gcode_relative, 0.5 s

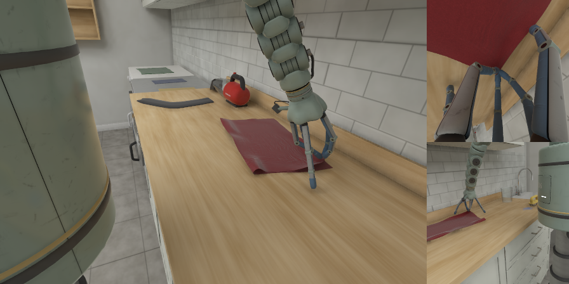R 526 -449 943, 21 -46 -87, 11 -87 48, 0, tips 0 -4 193, 103 -33 189, 4 6 194, -3 4 192, -119 -39 182. Camera -98 -367 1261, 82 33 -47, 39 -92 3

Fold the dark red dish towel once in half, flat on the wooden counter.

G91 G1 X-1.2 Y-3.6 Z0.3 A-0.4 B-0.2 C-0.4 S17.8
